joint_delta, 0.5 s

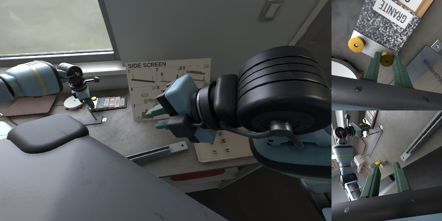R joints 91 2 -53 123 -109 86 106, 313 138 328, -1 74 -67, 0 -67 -74, 26. L joints 69 84 -62 78 -91 72 -40, 400 643 46, 1 0 -100, -56 -83 0, 25. Torso joints 427. Base. Head 29 49. Camera 172 37 553, 58 31 -75, 48 -88 0

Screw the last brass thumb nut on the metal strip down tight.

L497500503499501501393489 B500500500
